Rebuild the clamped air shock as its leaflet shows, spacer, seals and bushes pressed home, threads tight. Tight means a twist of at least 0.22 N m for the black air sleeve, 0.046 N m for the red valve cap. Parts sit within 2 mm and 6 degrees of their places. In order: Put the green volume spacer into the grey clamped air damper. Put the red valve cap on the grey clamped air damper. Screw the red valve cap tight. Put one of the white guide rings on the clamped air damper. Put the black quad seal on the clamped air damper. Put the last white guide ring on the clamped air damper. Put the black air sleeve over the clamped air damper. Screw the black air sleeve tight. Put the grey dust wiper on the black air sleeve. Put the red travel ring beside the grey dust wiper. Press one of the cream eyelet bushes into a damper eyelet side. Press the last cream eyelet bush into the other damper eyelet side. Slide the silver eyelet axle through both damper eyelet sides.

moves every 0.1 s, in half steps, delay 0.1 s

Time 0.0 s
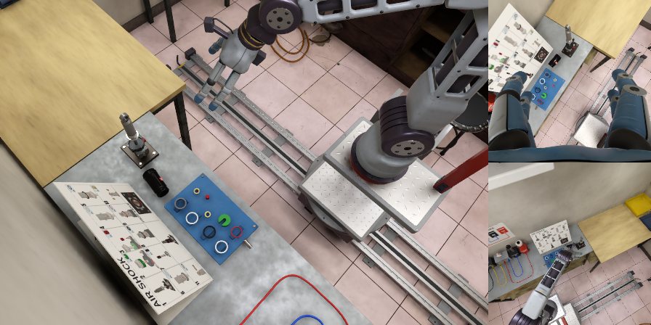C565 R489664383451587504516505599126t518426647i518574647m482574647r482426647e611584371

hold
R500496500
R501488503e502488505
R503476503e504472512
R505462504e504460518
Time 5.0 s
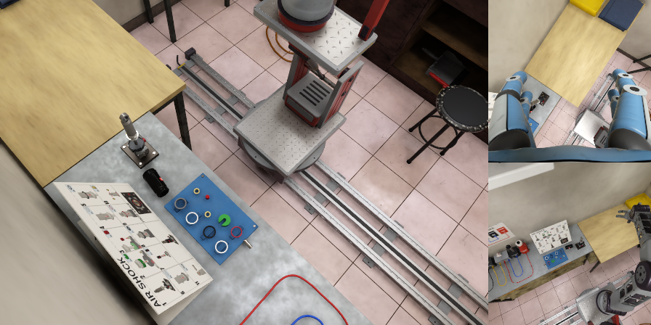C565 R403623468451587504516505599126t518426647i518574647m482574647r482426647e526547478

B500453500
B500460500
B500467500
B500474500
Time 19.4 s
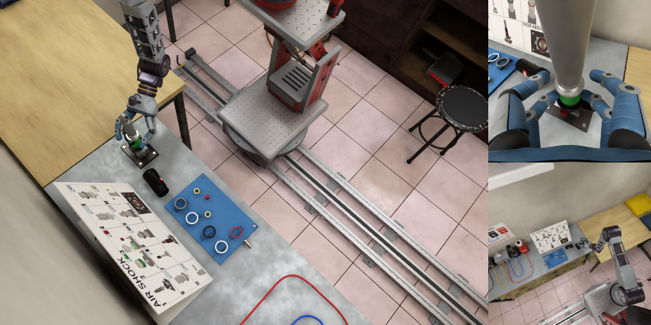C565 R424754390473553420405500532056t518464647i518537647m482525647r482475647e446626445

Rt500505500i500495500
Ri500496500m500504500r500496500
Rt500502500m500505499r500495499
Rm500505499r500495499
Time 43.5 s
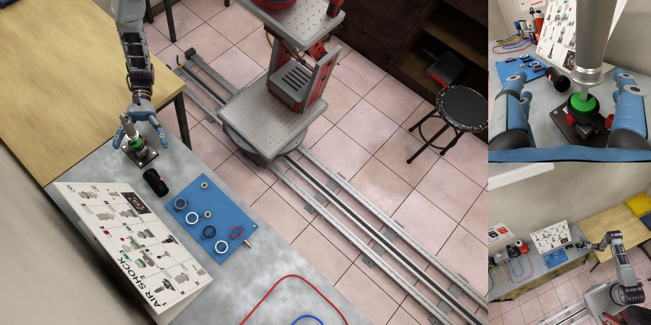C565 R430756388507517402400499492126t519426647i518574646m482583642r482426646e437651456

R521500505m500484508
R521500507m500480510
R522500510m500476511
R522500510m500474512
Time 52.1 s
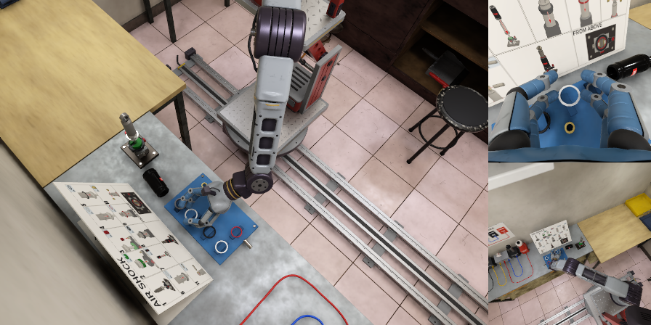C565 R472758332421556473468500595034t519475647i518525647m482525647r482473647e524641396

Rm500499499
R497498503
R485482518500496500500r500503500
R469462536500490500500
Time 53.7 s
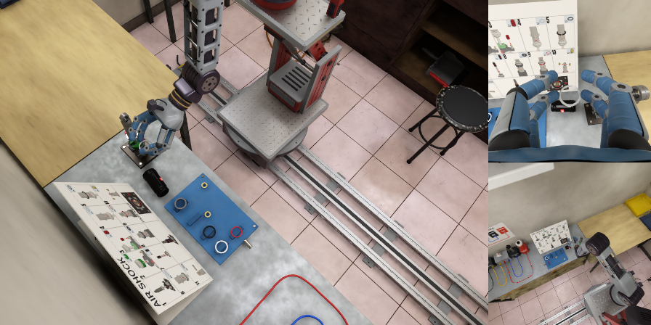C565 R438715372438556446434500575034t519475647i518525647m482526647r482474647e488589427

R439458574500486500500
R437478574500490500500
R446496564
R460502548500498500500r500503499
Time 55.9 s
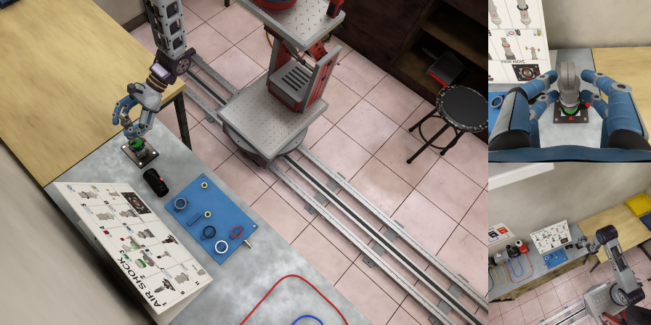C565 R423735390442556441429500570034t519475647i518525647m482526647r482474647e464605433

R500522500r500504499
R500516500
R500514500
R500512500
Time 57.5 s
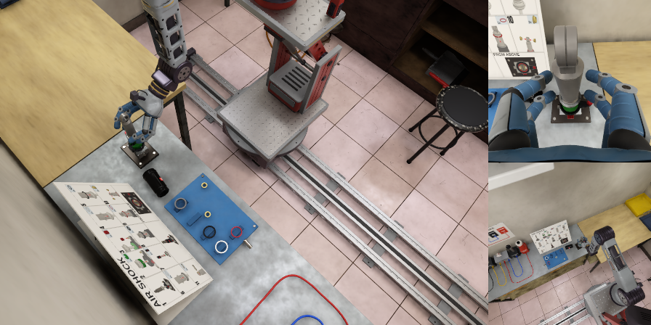C565 R423742390442556441429500570049t519467647i518533647m482533646r482467646e462612431

R522494522
R550488540500498500500
R579484533500496500500
R597486508500492500500
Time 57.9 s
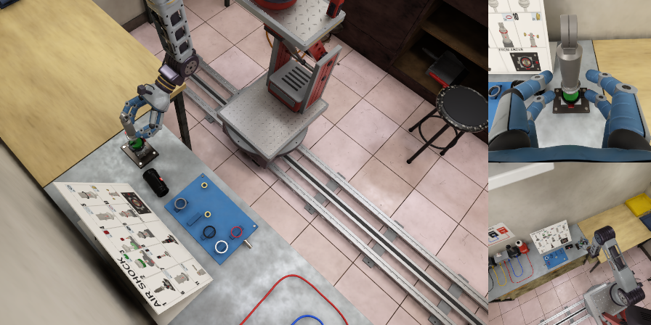C565 R430740396443556441428500569050t519467647i518533647m482533646r482467647e463610432

R601494475500488500500
R592506447503488499500
R578520421503488499500
R565526408501488498500
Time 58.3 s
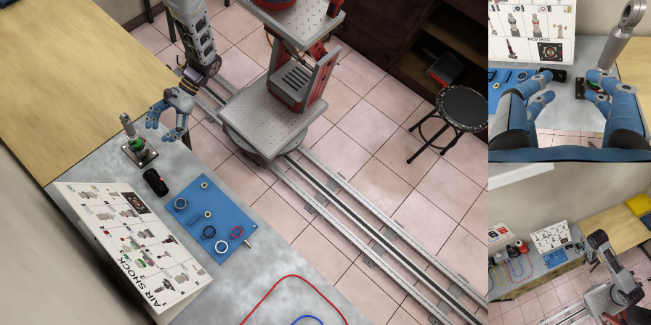C565 R450740389448557437423499564050t519467647i518533647m482533646r482467647e474609423

R555530400501488498500
R553530400501488498500
R553530400503488499500
R555528402502488501500
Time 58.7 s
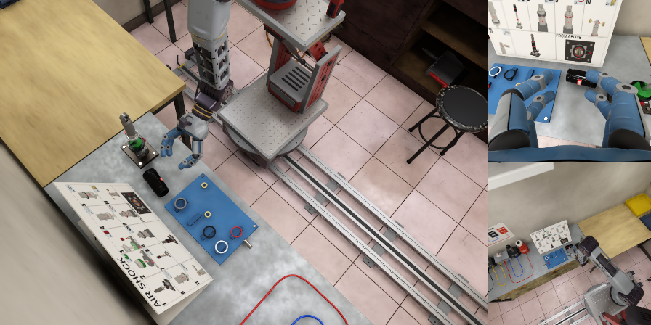C565 R462746368454558433418500557050t519467647i518533647m482533646r482467647e488614412

R555530402500488500500
R553530402501488498500
R553530402503488499500
R555528402503488499500
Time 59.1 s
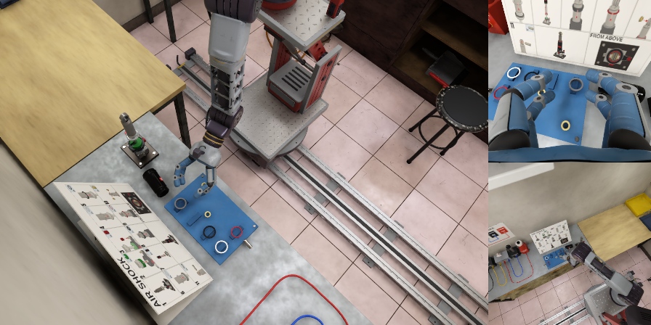C565 R473752348459559430413500550050t519467647i518533647m482533646r482467647e500621404

R554530404501488498500
R551528406501488498500
R542524421501490498500
R532518443500494500500
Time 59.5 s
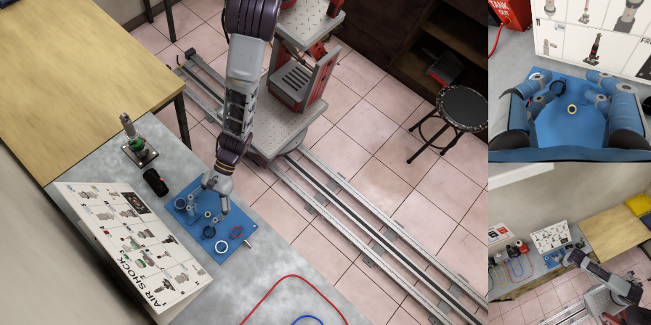C565 R484759328466560428410500543050t519467647i518533647m482533646r482467647e510629400

R517508470500496500500
R506502489
hold
hold
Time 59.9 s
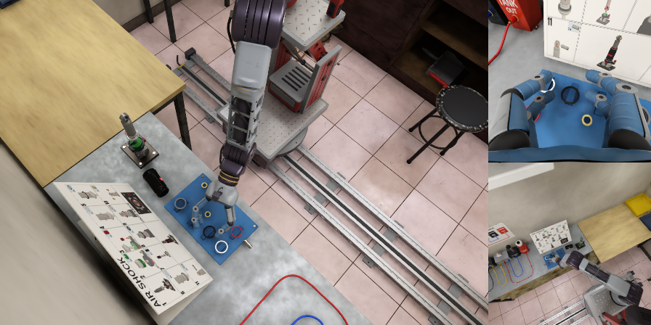C565 R487760322468560427409500541050t519467647i518533647m482533646r482467647e513633398

R500500500
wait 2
R498518495
R495534490
R494538492500502500500
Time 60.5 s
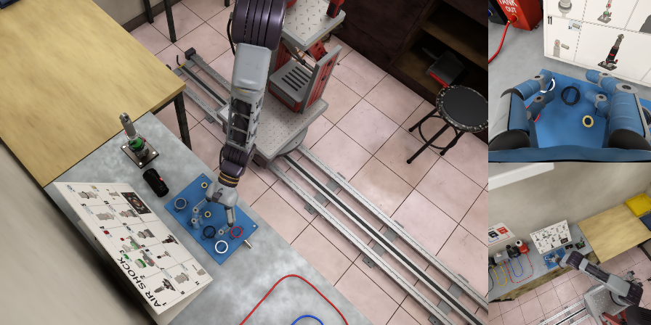C565 R487763321468560427409500540050t519467647i518533647m482533646r482467647e513634398

R496528494
R499518497
hold
hold
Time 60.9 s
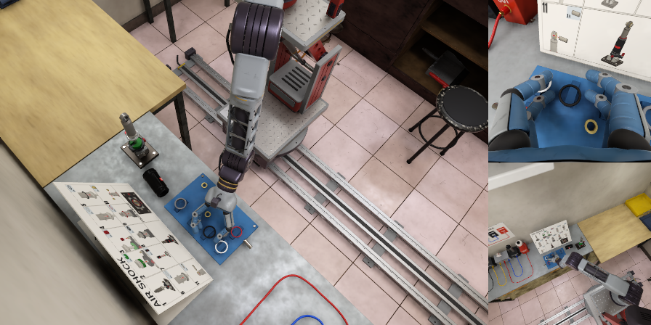C565 R486768320467560427409500541050t519467647i518533647m482533646r482467647e512641397

R500500500t500502500i500498500m500499500r500502500
Rt500505500i500495500m500495500r500505500
hold
Rt500505500i500495500m500495500r500505500
Rt500504500i500496500m500495500r500505500
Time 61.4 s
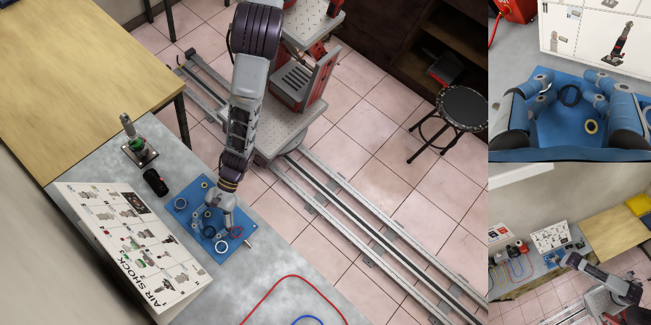C565 R486768320467560427409500541040t519472647i518528647m482529646r482471647e512641397

Rt500502500m500497500r500503500
Rt500502500i500497500m500498500r500503500
Rt500502499i500497499m500497499r500503499
hold
Rt499500500i500501500m500498500r500501500
Rt500499501i500501501
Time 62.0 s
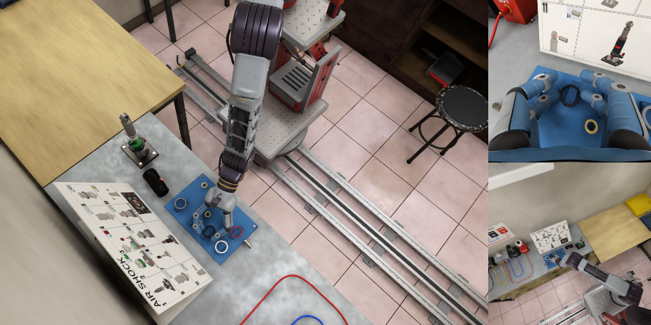C565 R486768320467560427409500541033t518475646i518524646m482525646r482475646e512641397

Rm500499501
hold
hold
R500490500
R500476500
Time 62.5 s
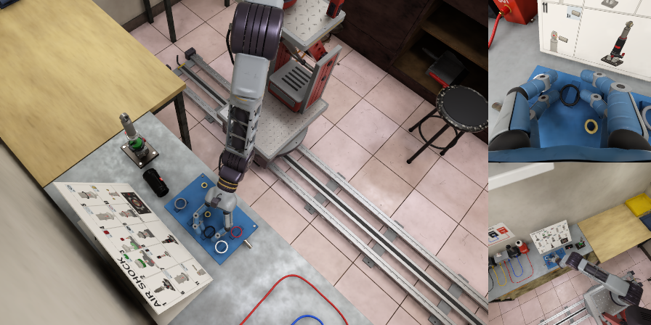C565 R486768320467560427409500541034t519475647i518525647m482525647r482475647e512641397

R500460500
R500448500
R500458500
R500480500m500500499
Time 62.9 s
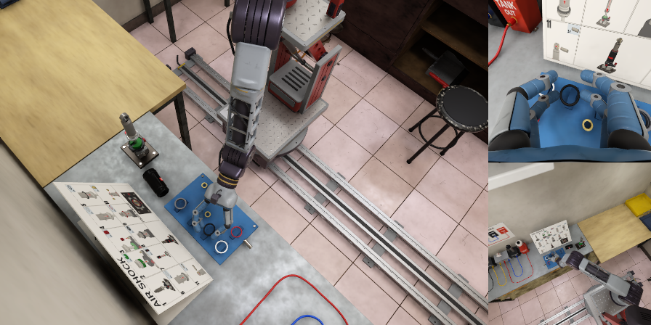C565 R486759320467560427409500541033t519475647i518525647m482525647r482475647e512634398

hold
R500500500
hold
hold
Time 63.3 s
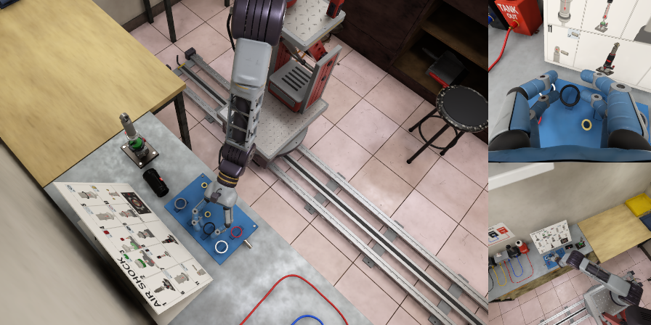C565 R486758320467560427409500541033t519475647i518525647m482525646r482475647e513631399

R483484519500504500500m500499500
R463466540500506500500
R446450558500510500500
R442444565500512500500
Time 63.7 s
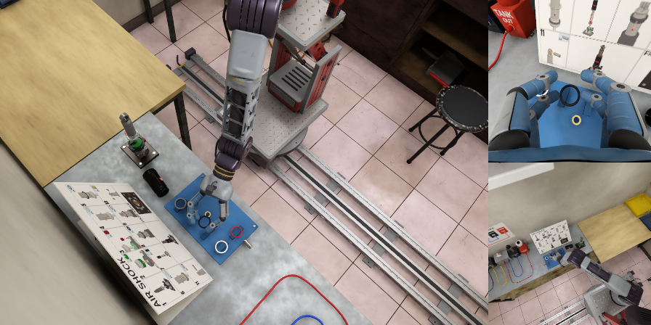C565 R481753326465560428410500544033t519475647i518525647m482525646r482475647e510627400

R438440570500512500500
R437442572500512500500
R437442572502512501500
R436440571502514501500
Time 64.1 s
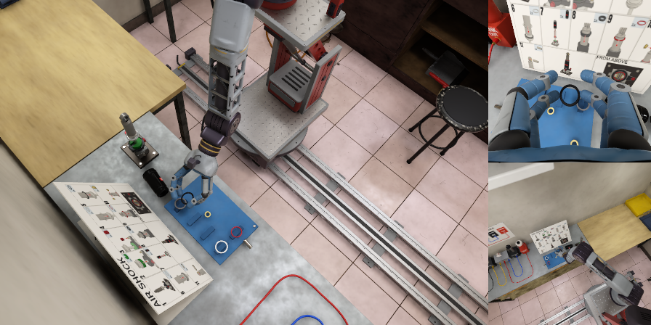C565 R468741341459560431414500551033t519475647i518525647m482525646r482475647e502614406

R436440571500514500500
R436442571500514500500
R437442572500512500500
R438440570500512500500
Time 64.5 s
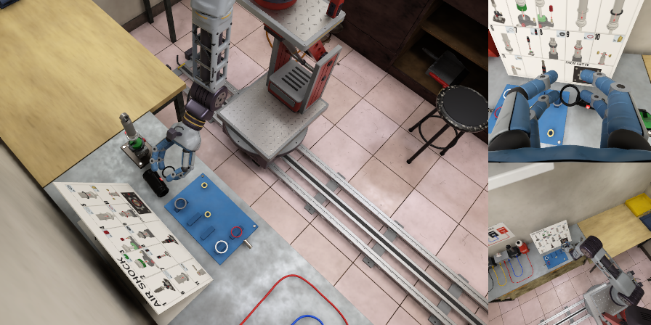C565 R455728355453560436419500559033t519475647i518525647m482525646r482475647e494600415

R436440569500512500500
R436442569500512500500
R435444573500514500500
R435446573502512501500
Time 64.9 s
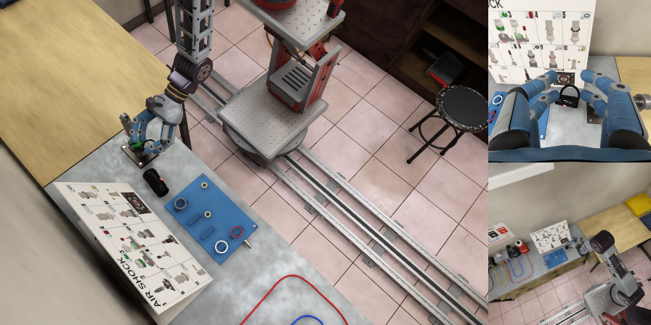C565 R440715372447560440426501567033t519475647i518525647m482525646r482475647e486586431

R432462574502510501500
R432480576
R442496565
R455502550500502500500
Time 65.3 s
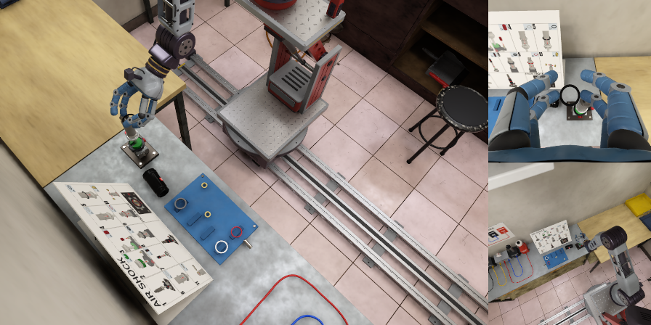C565 R427709386444560443429500570033t519475647i518525647m482525646r482475647e480581440

R476506526
R492502510
hold
hold
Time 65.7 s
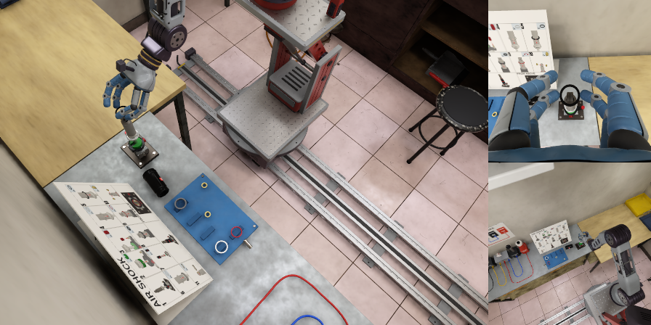C565 R423710390444560443429500570033t519475647i518525647m482525646r482475647e476581444

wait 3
R498510499
R496522499
R497536497
R501544498
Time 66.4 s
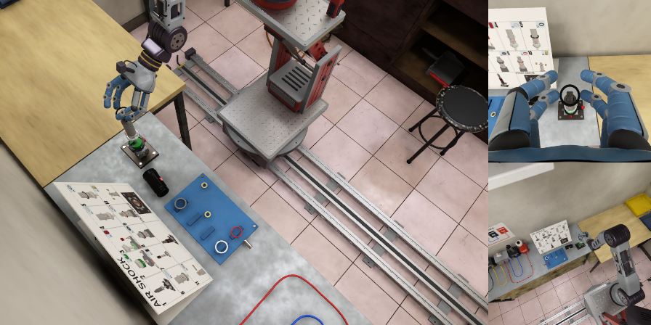C565 R423712390444561444429500571033t519475647i518525647m482525646r482475647e475582443

R500554500
R500560500
R500564500
R500566500
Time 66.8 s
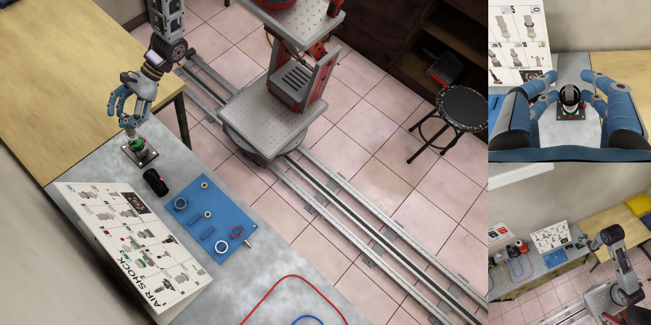C565 R423723390444561444429500571033t519475647i518525647m482526646r482474647e470592438

R500562500
R500556500
R500542500r500502500
R500530500r500503500
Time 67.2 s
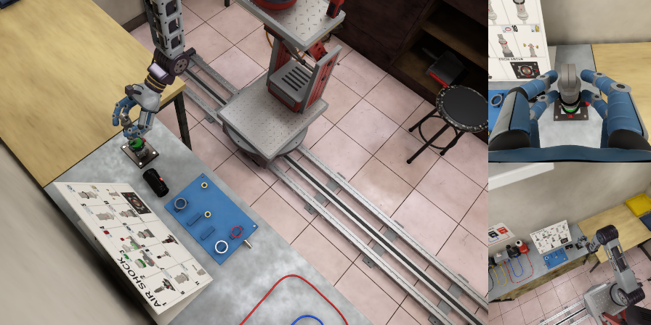C565 R423735390444560444429500571033t519475647i518525647m482526647r482474647e465603434

R500518500m500497501
R500516500m500497500r500504499
R500510500
R500508500
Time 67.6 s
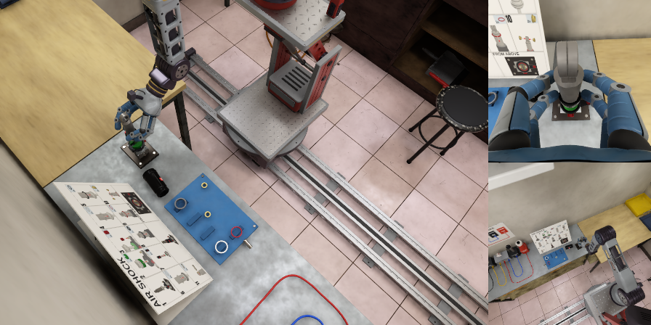C565 R423740390444560444429500571033t519475647i518525647m482526647r482474647e464608432

Rm500496500r500504499
Rm500496499
hold
Rm500495499
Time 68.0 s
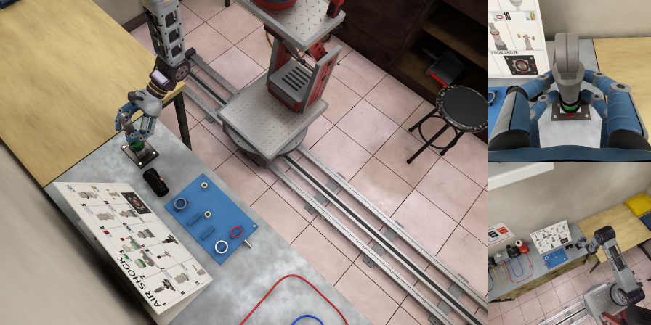C565 R423741390444560444429500571033t519475647i518525647m482526647r482474647e463609432

Rt500499500i500502500m500497499r500503499
Rt500495500i500505500m500501499r500499499
Rm500502499r500498499
Rm500502499r500498499
Rr500498500
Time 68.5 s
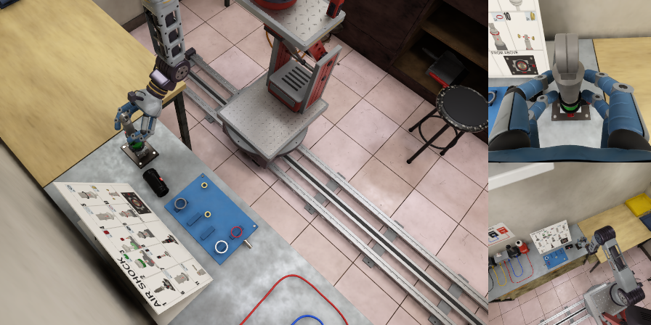C565 R423741390444560444429500571042t519471647i518529647m482527646r482473646e463609432

Rm500502500r500498500
Rr500498501
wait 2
R500486500
R500472500
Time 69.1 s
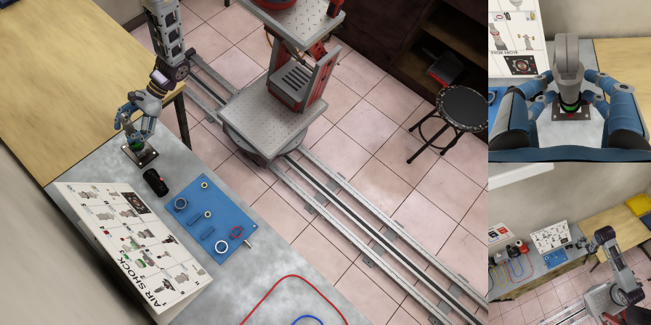C565 R423741390444560444429500571043t519470647i518529647m482529646r482470647e464608432

R500476500
hold
hold
Rt500502500i500498500m500499501r500502500
Rt500506500i500494500m500495501r500506500
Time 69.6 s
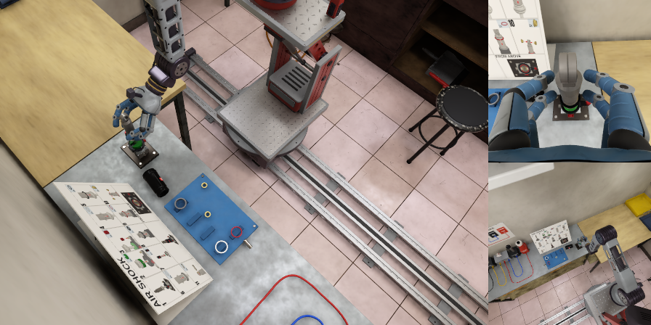C565 R423738390444560444429500571043t519470647i518529647m482529646r482470647e465605433

Rt500509500i500491500m500492500r500509500
Rt500506500i500494500m500494500r500505500
Rt500506500i500494500m500494500r500505500
Rt500504499i500495499m500495499r500505499
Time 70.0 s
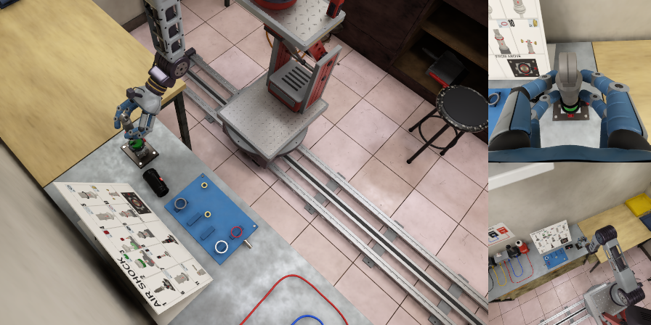C565 R423738390444560444429500571027t519478647i518522647m482523647r482477647e465605433

Rt500512496i500483494m500483494r500517494
Rt500501500i500498500m500498500r500501500
Rt500506498i500492497m500488496r500511496
Rt500495502i500507503m500498501r500502501
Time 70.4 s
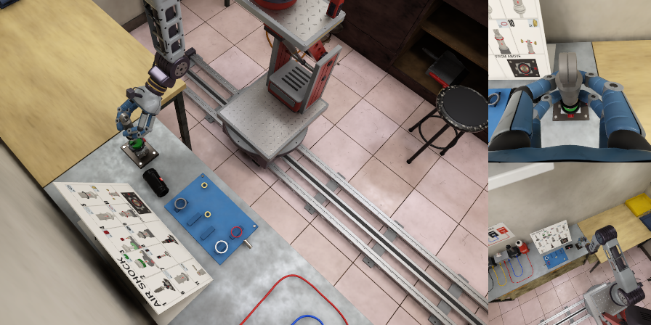C565 R423738390444560444429500571011t519485645i518513645m482520647r482480646e465606433

Rm500498500
hold
Rm500497499r500503499
Rm500496499r500504499
Ri500501500
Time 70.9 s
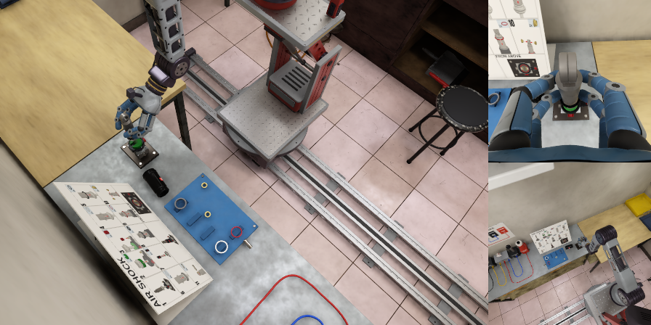C565 R423738390444560444429500571020t519482647i518518647m482520647r482480647e465605433

R500504500r500504499
R500510500m500495499r500505499
R500514500
R500518500m500495498r500505498
R500518500m500494498
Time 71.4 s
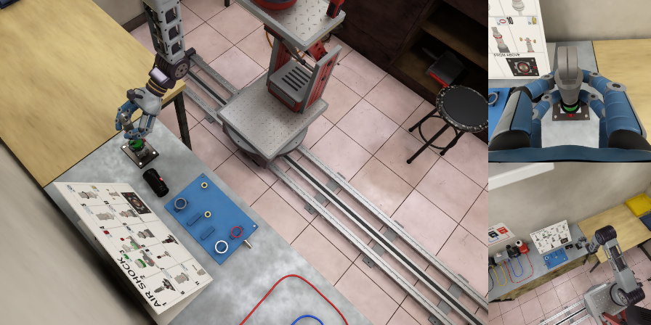C565 R423739390444560444429500571021t519482647i518519647m482520647r482480647e464607433

R500520500500500500500r500506498
R502522501
R502526501m500493499
Rr500507499
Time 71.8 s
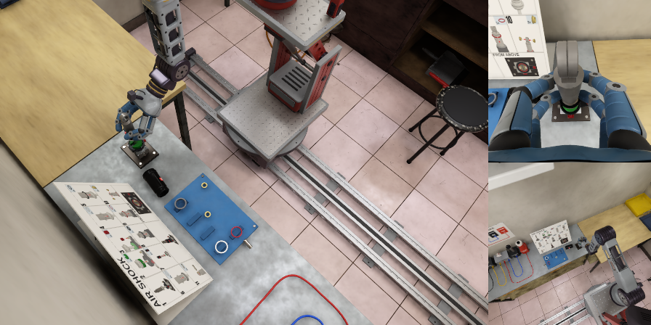C565 R423740390443559443429500571021t519482647i518519647m482521646r482479646e464609432

Rr500508500
R501516503m500491499
R501506503
R502498501m500490499r500509499
R502490501r500510498
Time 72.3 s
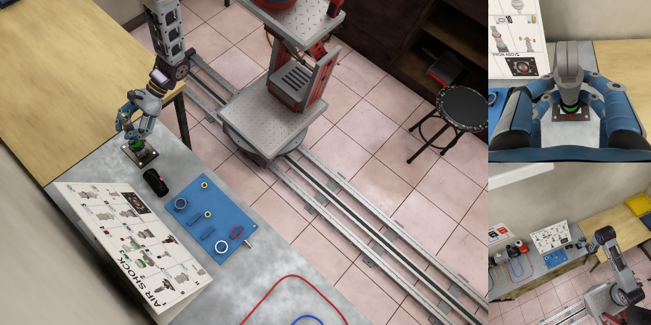C565 R423740390444560443429500571021t519482647i518519647m482521647r482479647e464608432

R500488500m500490498
R500490500m500489497
Rr500509497
Rm500489496r500510497
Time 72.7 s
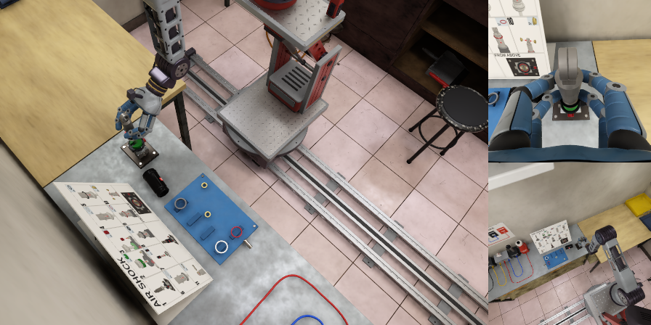C565 R423739390444560444429500571021t519482647i518519647m482520648r482480648e464606433

Rr500510496
R500500500
Rm500489495
Rr500510496
hold
Rt500497500i500502500m500491496r500508496
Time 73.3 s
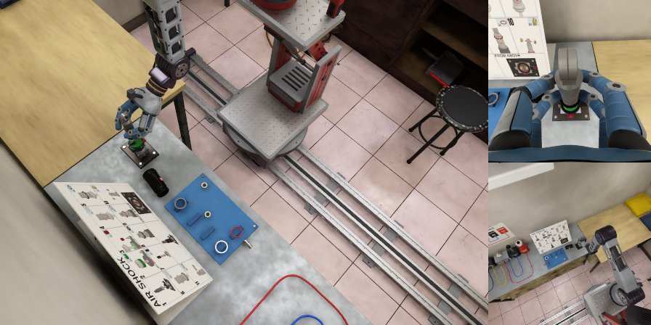C565 R423739390444560443429500571021t519482647i518519647m482520647r482480647e464607433

Rt500494500i500506500m500495496r500504496
Rt500491500i500509500m500499497r500500497
Rt500490500i500511500m500504497r500495498
Rt500491500i500510500m500508499r500491499
Rm500509500r500490500
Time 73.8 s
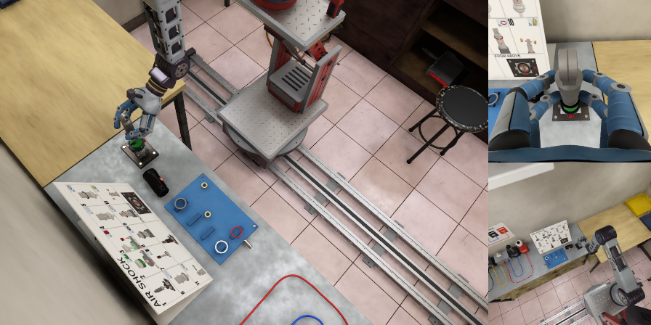C565 R423738390443560443429500571041t519471647i518528647m482522644r482478644e464606433

Rm500509502r500491502
Rm500506502
R508498507
R527492526
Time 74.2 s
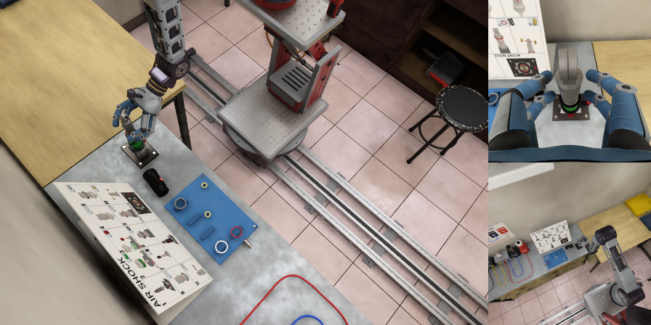C565 R423738390444560443429500571050t519467647i518533647m482531646r482468646e464606433

R553486537
R579484529500502500500
R595486505499504502500
R599494477499506502500
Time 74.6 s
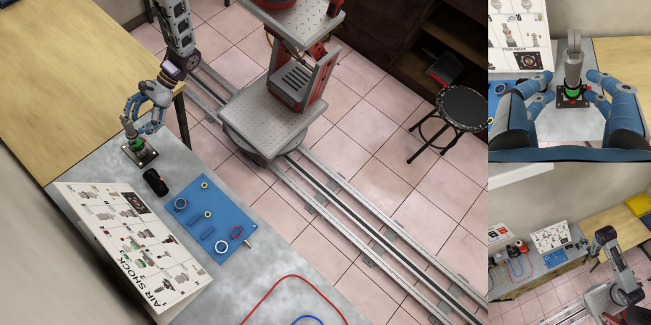C565 R433736396443560444429500571050t519467647i518533647m482532646r482467646e468603431

R590506448497506501500
R576518425497506501500
R563524414500506500500
R558528410500506500500
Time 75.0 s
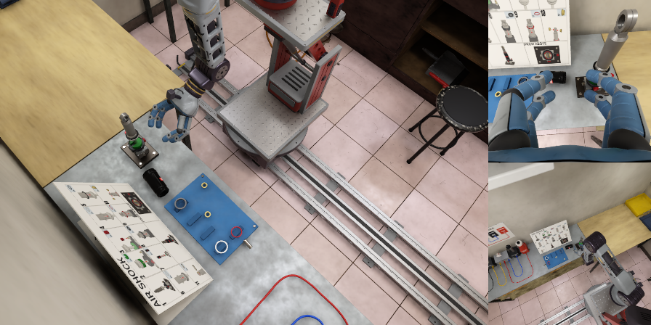C565 R451736387440559445432500574050t519467647i518533647m482532646r482467646e486605417

R556528409500506500500
R555530407499506502500
R555528407499506502500
R555528407499506502500
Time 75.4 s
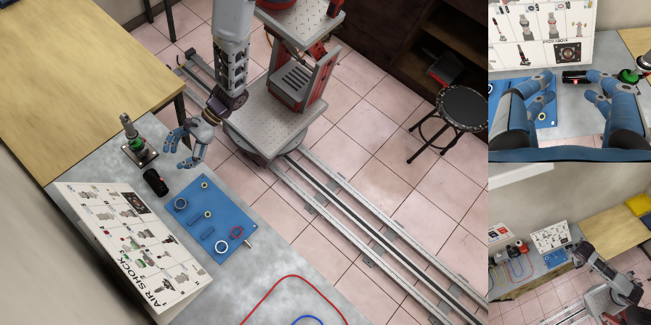C565 R464743366437558448436500577050t519467647i518533647m482532646r482467646e507613405

R554528409498506499500
R554530409498506499500
R553528408499506502500
R554528409499504502500
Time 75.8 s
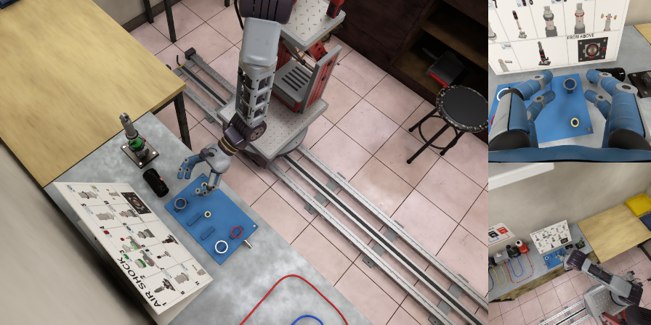C565 R476749347435557451440500580050t519467647i518533647m482532646r482467646e521623399

R554528409500504500500
R554528409500506500500
R554528409497506501500
R552528410497504501500
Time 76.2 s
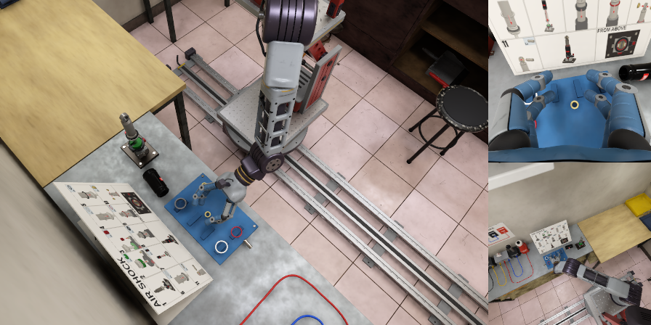C565 R486755330432557453443499582050t519467647i518533647m482532646r482467646e529632397

R547524419497504501500
R539520435
R528514455500502500500
R514506477
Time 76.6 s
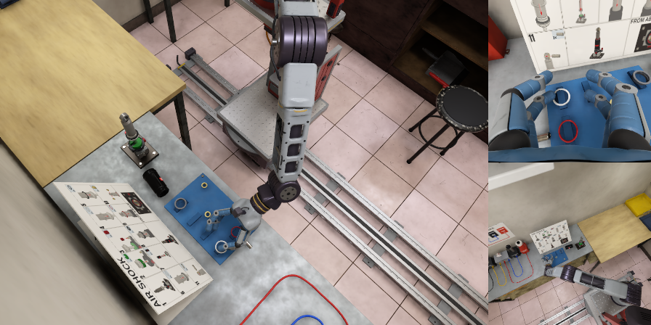C565 R496760314430556455446500584050t519467647i518533647m482532646r482467646e536647395

hold
hold
hold
hold
